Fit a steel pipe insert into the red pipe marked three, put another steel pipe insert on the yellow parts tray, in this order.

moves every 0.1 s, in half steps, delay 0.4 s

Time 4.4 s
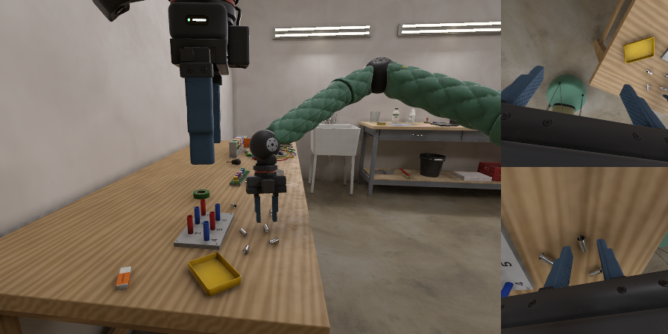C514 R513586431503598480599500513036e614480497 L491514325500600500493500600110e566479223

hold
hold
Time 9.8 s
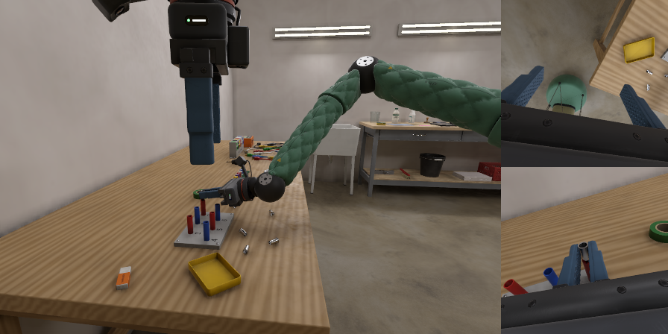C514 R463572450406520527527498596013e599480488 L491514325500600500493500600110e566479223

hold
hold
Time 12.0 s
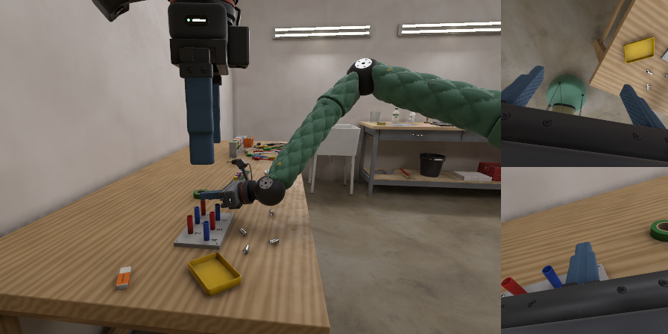C514 R463574449405518527527498596000e598482487 L491514325500600500493500600110e566479223

hold
hold
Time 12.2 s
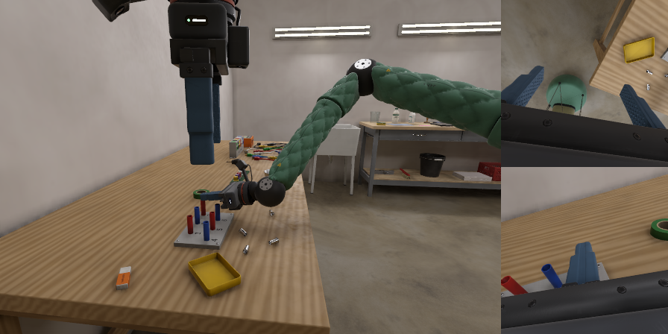C514 R463574449405518527527498596000e598482487 L491514325500600500493500600110e566479223

R503484500500500497510 L504510512500494500492
R505460504499500496512e508488501 L507524528500486500475
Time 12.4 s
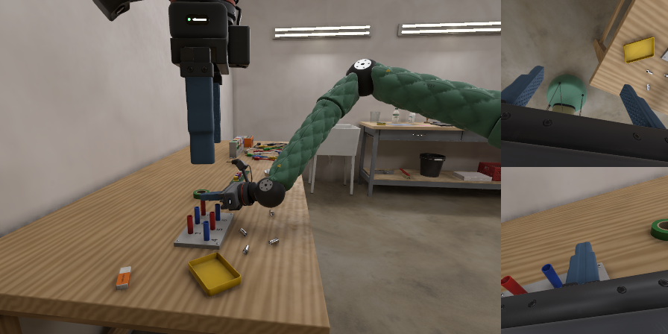C514 R463574449405517527527498596000e597482487 L491514324500600500493500600110e566478223

R515430516497500492500 L509540551500476500500
R532412531495500486515e558458523 L512552564501468502479
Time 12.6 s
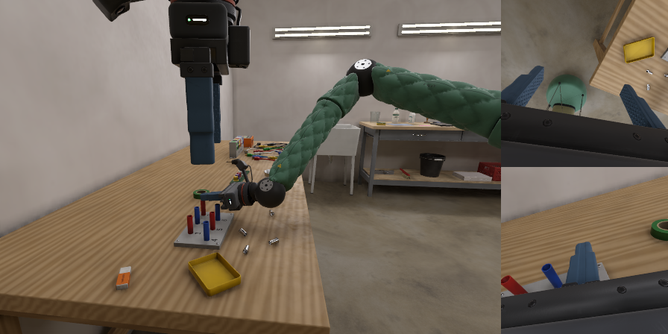C514 R463574449405517527527498596000e597482487 L491514324500600500493500600110e566479223

R548416549494500479500e585480548 L515560572501466502500
R558432561491500472516e602512565 L513562571501464502491
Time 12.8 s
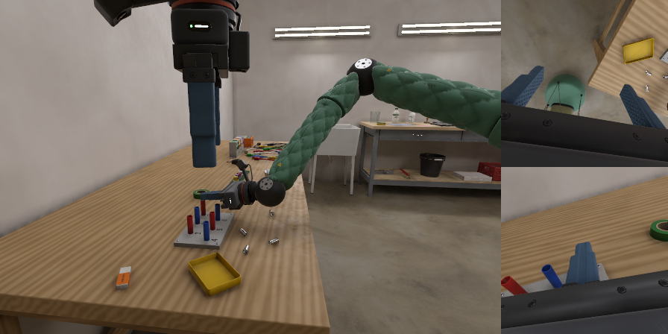C514 R463573450405518527527498596001e598482487 L491516326501600500490500600104e565479224

R560444567489500470500e602534565 L511564575500462500500
R556448563491500472507e590538554 L509570577500462500491
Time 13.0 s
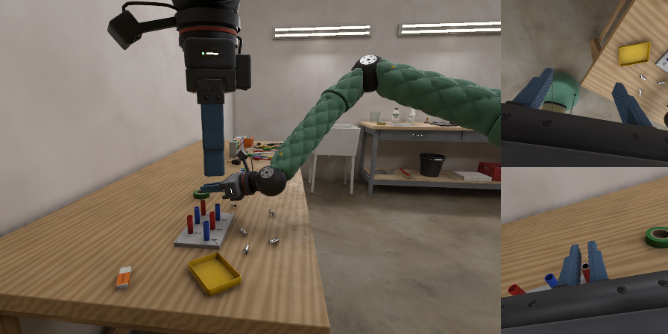C514 R465566452406521527527499596022e603479490 L492521333501600500480501598075e564480227

R544462547493500478500e556520530 L509568574500464500500
R531470529495500484500e526494508 L510568571501464502491
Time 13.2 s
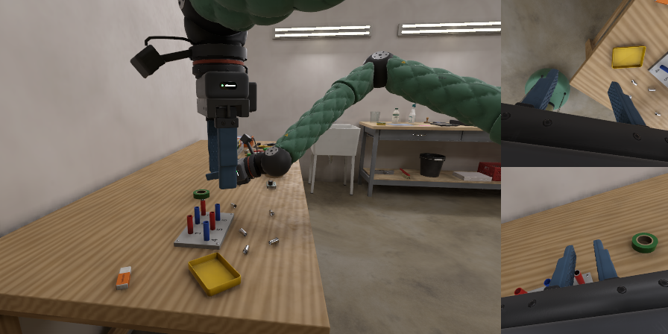C514 R470558457408530526527499596037e613475495 L493528340500600500468500595063e562482232

R517480512 L511570570501462502500
L511570570501462502491
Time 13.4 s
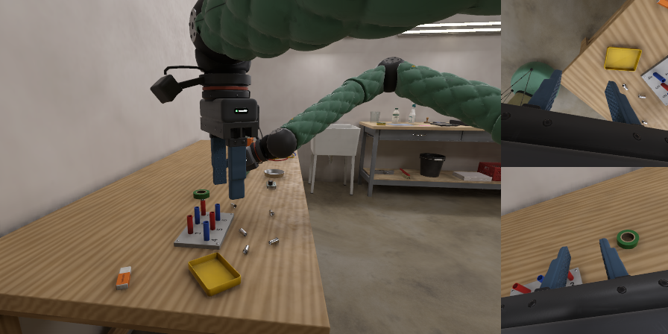C514 R477552465412541525527500596050e627479503 L494535349500600499455501589054e560484238

L511570573501462502500
L512572574501464502500
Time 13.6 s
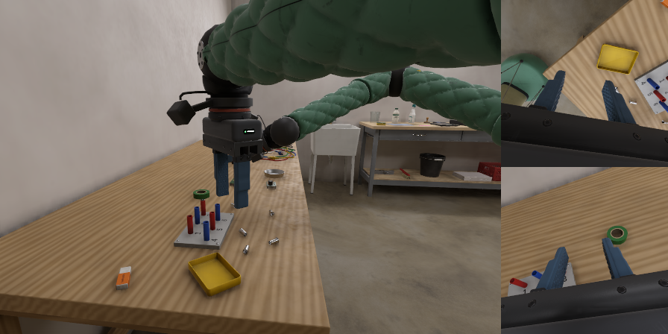C514 R480550468415546524527500596050e635482508 L495541354500600499446501584054e558487244

R503496500 L511572573500464500500
L511570570500464500500e492542585
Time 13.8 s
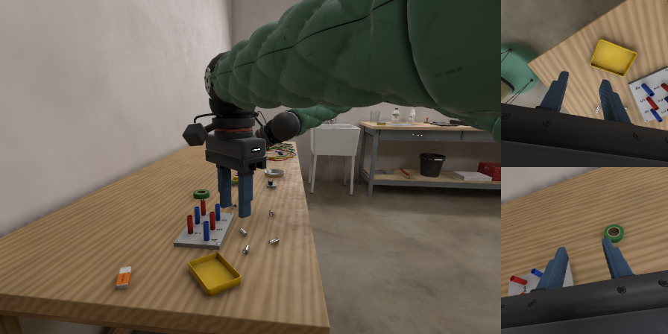C514 R481548470416550523527500596050e638481508 L496550364500600500433501574036e556489250

R504494499 L512570567501464502500e494544583
L512564567501466502500e497546584
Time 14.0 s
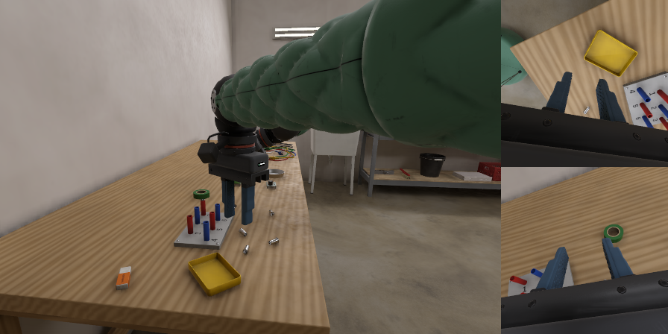C514 R482548470416550523527500596050e638481508 L496556370500600500425500567036e555493257

L510560565501468502500e500546584
R503496498 L508548559501474502500
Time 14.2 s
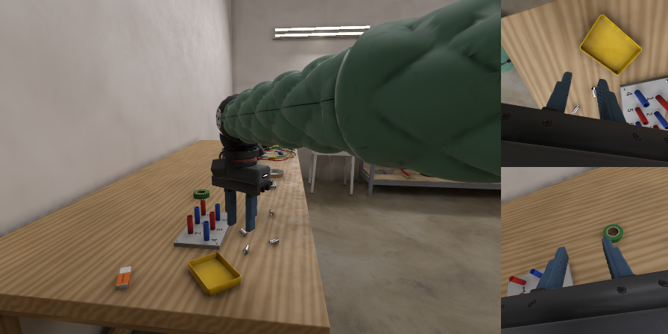C514 R482548471416550523527500596050e638481508 L497566380501600499415501553036e553496264

L508536547501480502500
L506524533501486502500
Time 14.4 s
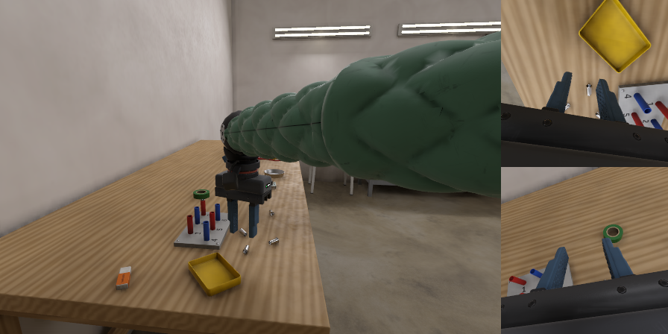C514 R482548471416550523527500596050e638481508 L498574387500600499409500542036e553499271

R503494498 L505512519501492502500
L504504512
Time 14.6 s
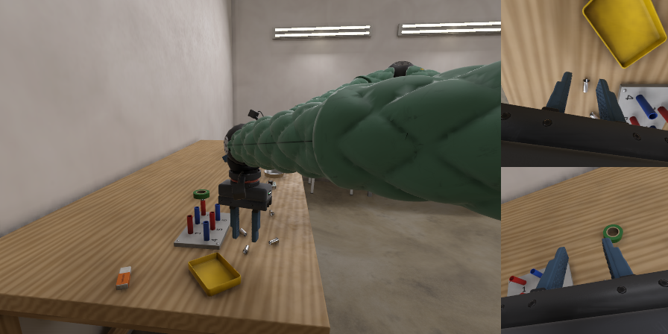C514 R482548471416550523527500596050e638481509 L499580394500600499405500531036e553503279

L504500505500498500500
hold
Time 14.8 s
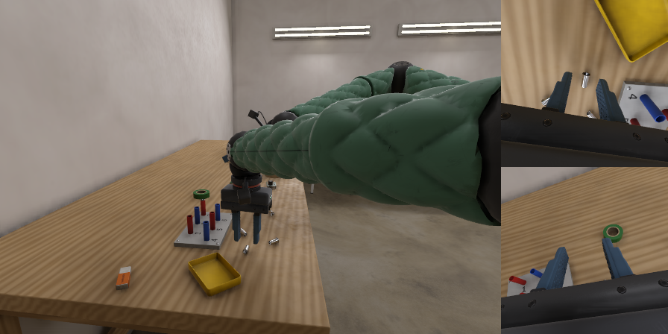C514 R482548471416550523527500596050e638481508 L500584399500600500403500525036e553505284

L502498499
hold
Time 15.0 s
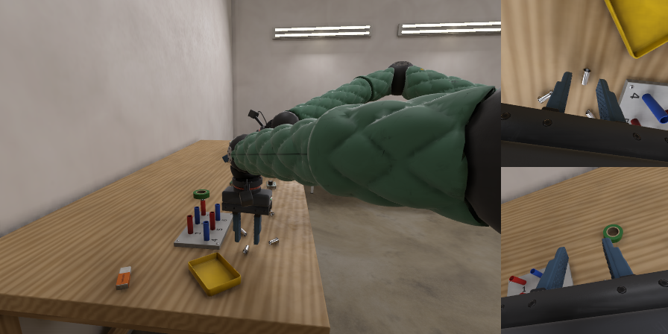C514 R482548470416550523527500596050e638481508 L500585401500600500403500523036e553507287

hold
hold
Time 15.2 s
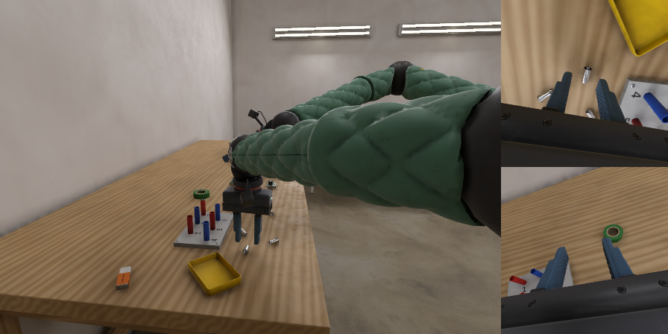C514 R482548470416550523527500596050e638481508 L500585401500600500403500522036e553507288

hold
hold
L505492496
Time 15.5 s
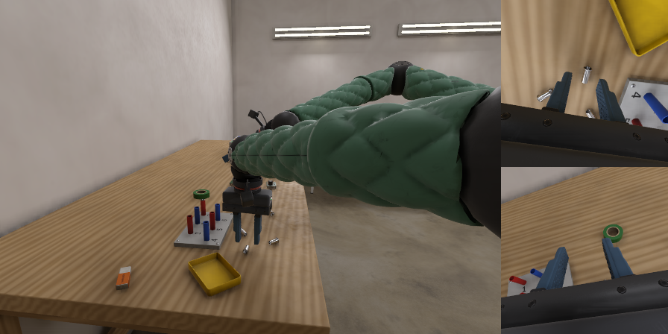C514 R482548470416550523527500596050e638481508 L500586402500600500402500522036e553507288

hold
L504494495
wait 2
L503498500
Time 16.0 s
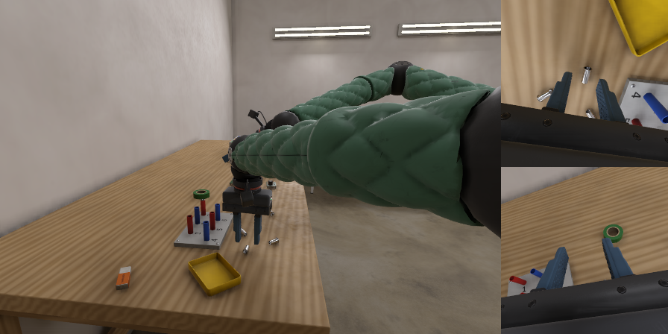C514 R482548470416550523527500596050e638481508 L500585402500600500402500522036e553507288

L501506502500498500500
L498516501502496499500
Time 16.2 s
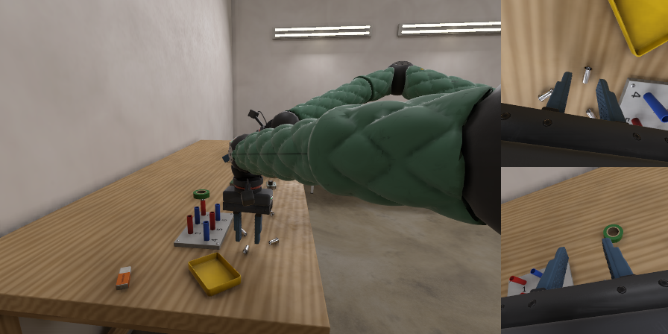C514 R482548470416550523527500596050e638481508 L500585401500600500402500522036e553507287

L498522501502496499500
L500520500
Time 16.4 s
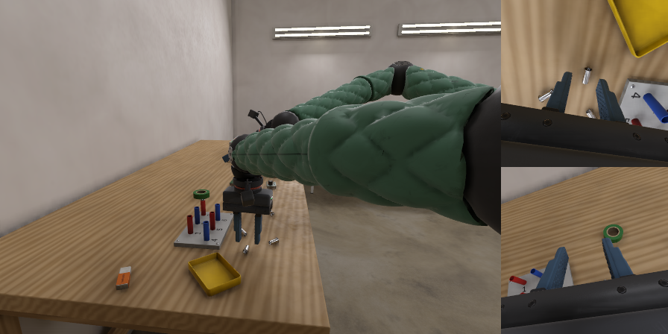C514 R482548470416550523527500596050e638481508 L500585401500600500402500522036e553507287

L502516499501498502500
L502512499
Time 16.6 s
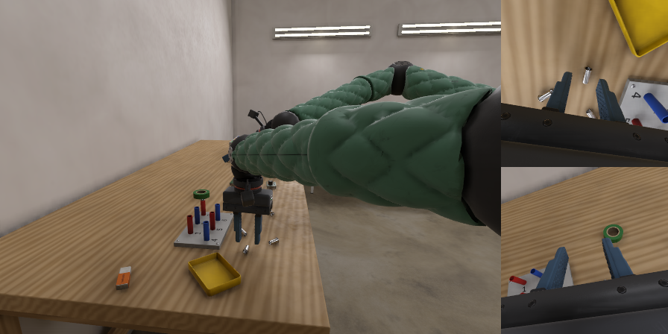C514 R482548470416550523527500596050e638481508 L500586401500600500402500521036e553507288

L502506499
hold
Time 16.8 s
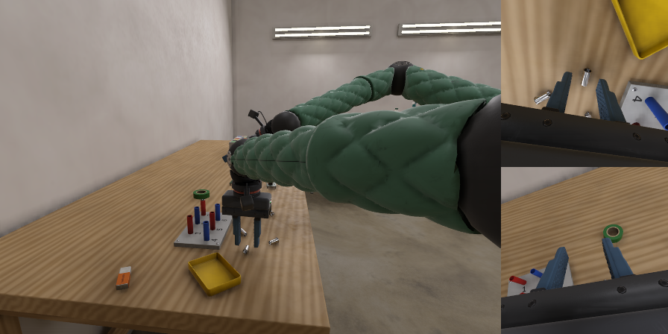C514 R482548470416550523527500596050e638481508 L500588402501600500402501520036e553509288

hold
L503496498500500500464
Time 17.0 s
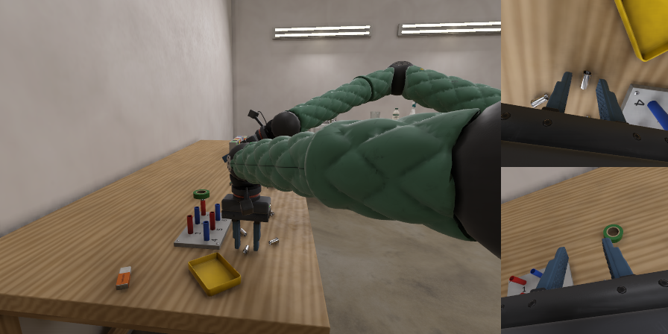C514 R482548470416550523527500596050e638481508 L500591402500600500402500519036e553510288

hold
hold
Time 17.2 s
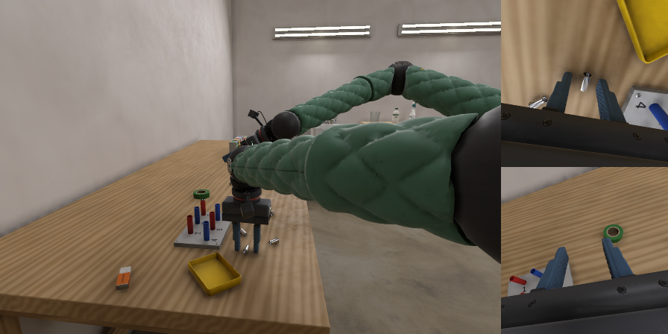C514 R482548470416550523527500596050e638481508 L500592402500600501402500519036e553511288

hold
hold
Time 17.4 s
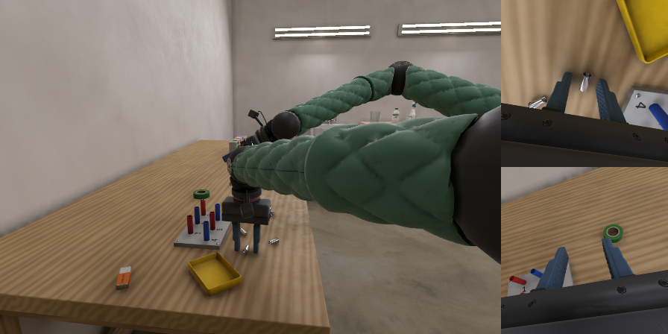C514 R482548470416550523527500596050e638481508 L500592402500600501402500519036e553511288

hold
hold
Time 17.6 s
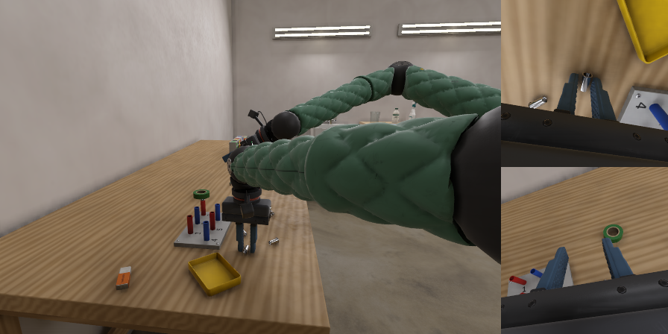C514 R482548470416550523527500596050e638481508 L500592402500600500402500519010e553511288

hold
L500476497
L497454492
L485434474
L469434451
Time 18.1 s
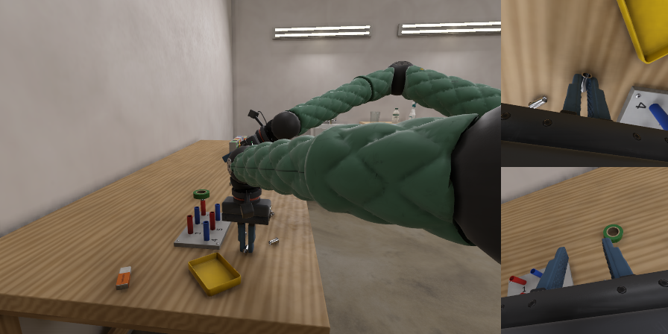C514 R482548470416550523527500596050e638481508 L500592402500600500402500519010e553511288

L451450427
L442478416
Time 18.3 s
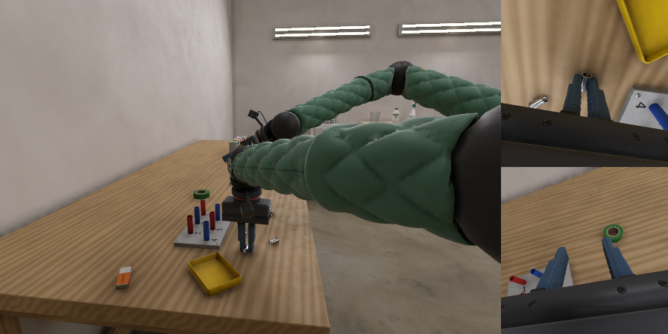C514 R482548470416550523527500596050e638481508 L500591402500600500402500519010e553510288

L442502416
L451518427
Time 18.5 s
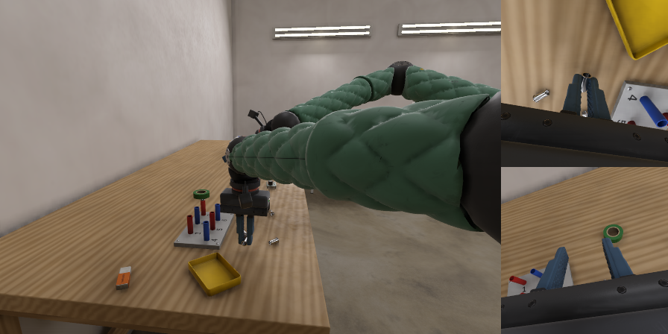C514 R482548470416550523527500596050e638481508 L499586401500600500402500519010e553507286

L473528455
L488530479498500501500
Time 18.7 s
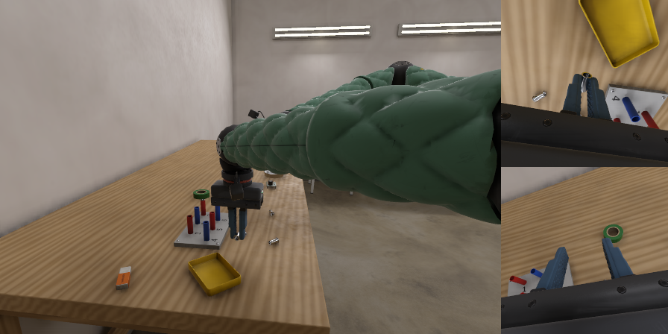C514 R482548470416550523527500596050e638481508 L493579393500600501402500519010e553505281

L499520496
R504496499 L502506499
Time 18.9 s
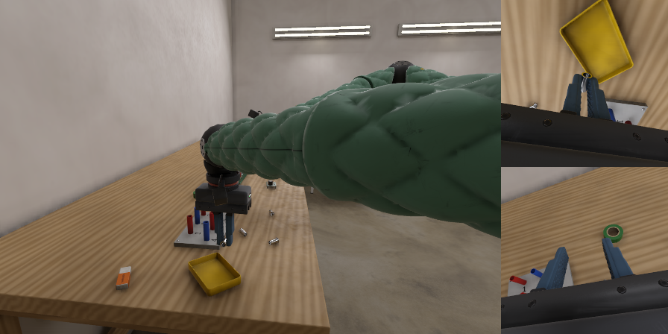C514 R482548470416550523527500596050e638481508 L488578386500600501402500519010e552505275

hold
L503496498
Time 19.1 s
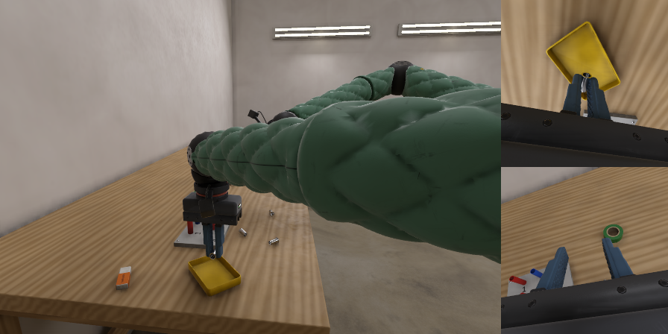C514 R482548470416550523527500596050e638481509 L483582379501600501402500519010e552507272

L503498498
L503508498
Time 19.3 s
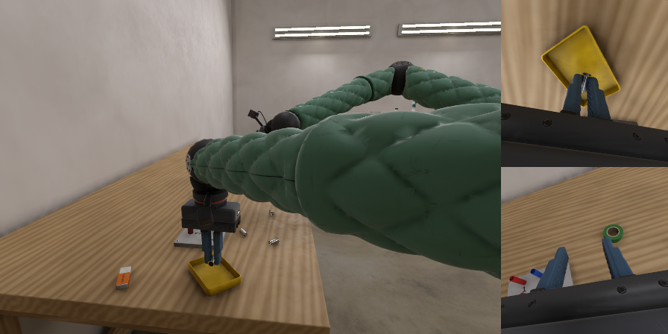C514 R482548470416550523527500596050e638481509 L482585378500600500402500519010e552509273

L503520498
R502496499 L503522498
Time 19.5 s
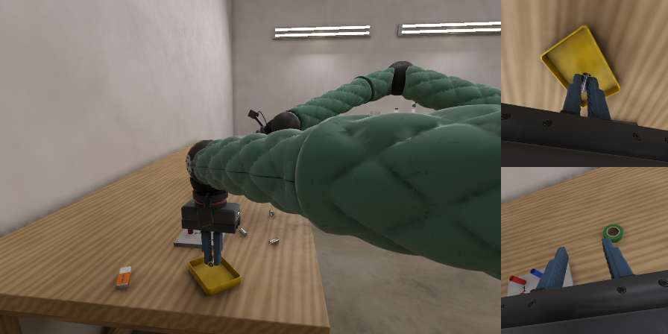C514 R482548470416550523527500596050e638481509 L482585378500600500402500519010e552509273

L502518499
L500510497
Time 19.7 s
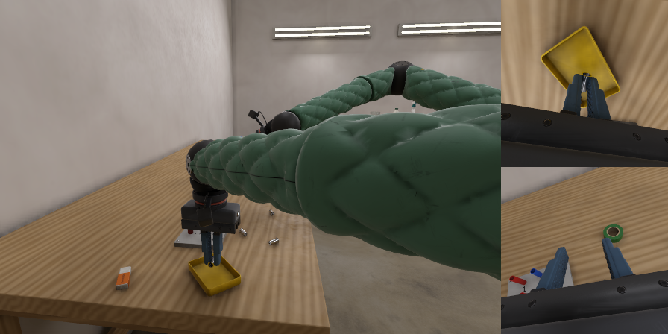C514 R482548470416550523527500596050e638481509 L482585378500600500402500519010e552509272

L503504498
L503500498
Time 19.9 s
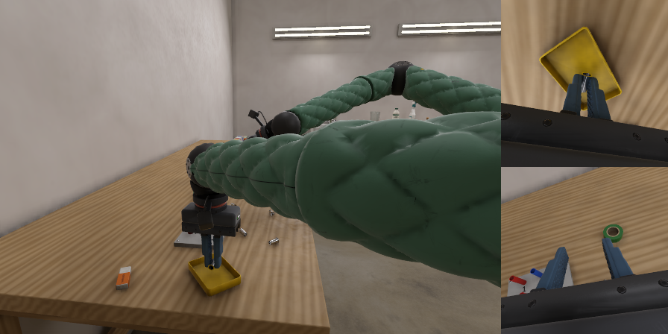C514 R482548470416550523527500596050e638481509 L482587378500600500402500519010e551510273

L503500498500500500518
hold
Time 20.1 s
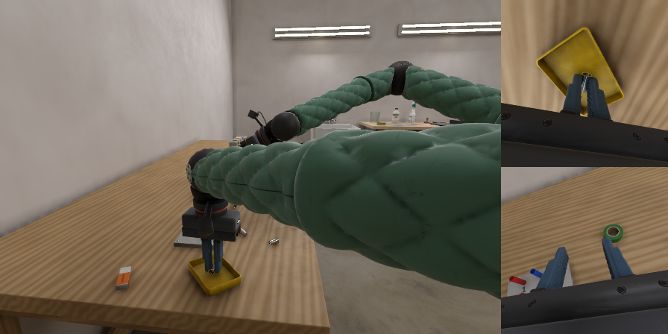C514 R481548470416550523527500596050e638481508 L482590378500600500402500519010e551512273

hold
hold
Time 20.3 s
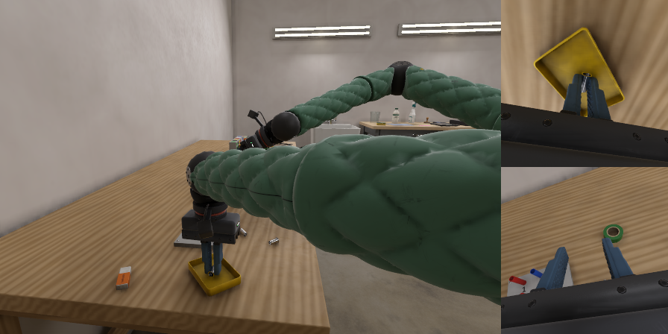C514 R481548470416550523527500596050e638481508 L482591378500600500402500519010e551512273

hold
R504494499
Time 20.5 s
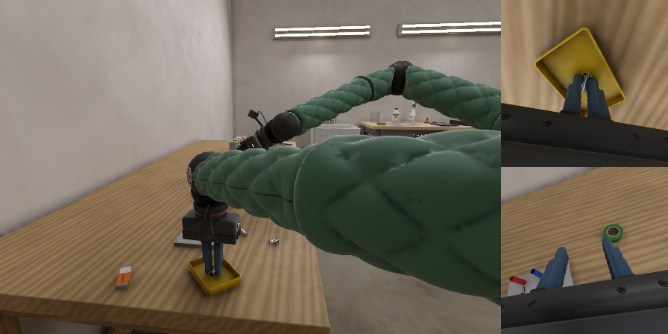C514 R482548470416550523527500596050e638481508 L482591378500600500402500519010e551512273

hold
hold
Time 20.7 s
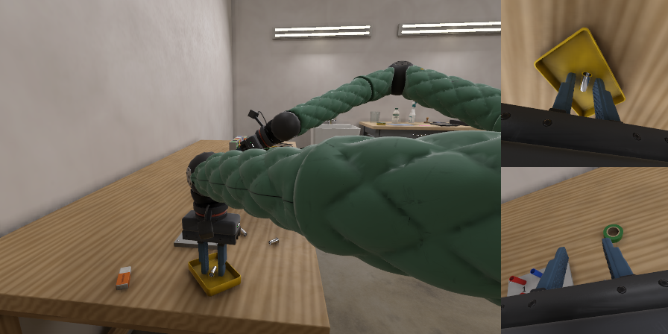C514 R482548470416550523527500596050e638481508 L482591378500600500402500519028e551512273

hold
L502480499500500500503
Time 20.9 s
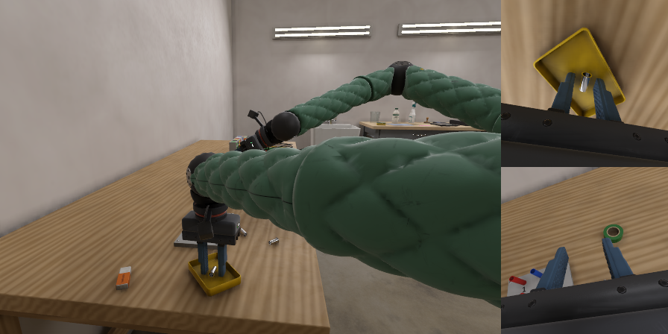C514 R481548470416550523527500596050e638481508 L482591378500600500402500519028e551512273

L502460499500500500508
L503436498e503476520
L503422498501500502510
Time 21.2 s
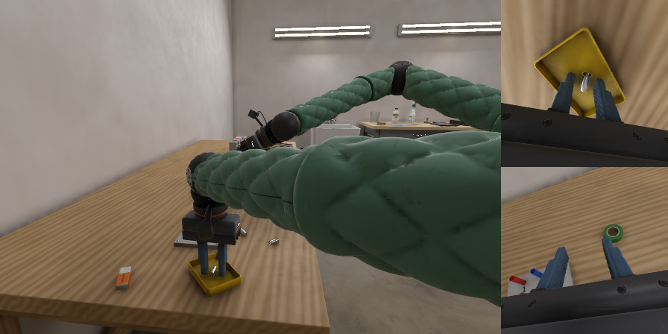C514 R482548470416550523527500596050e638481509 L482591378500600500402500519028e551512273

L503414498
L503416498500500500504
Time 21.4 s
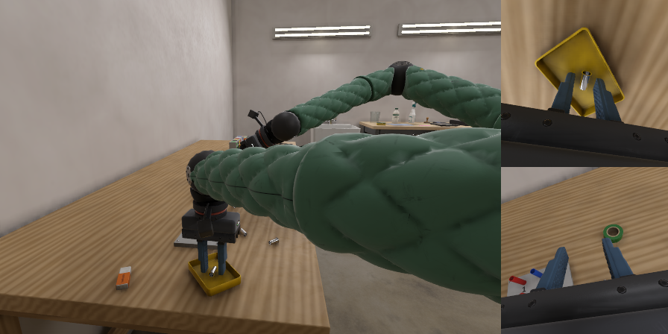C514 R482548470416550523527500596050e638481508 L482590378500600500402500519028e551512273

L503434498
L502458499
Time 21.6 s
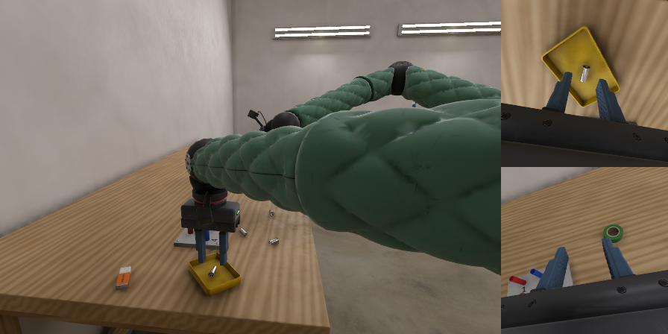C514 R481548470416550523527500596050e638481509 L482584378500600500402500519036e552508273

L502478499
hold
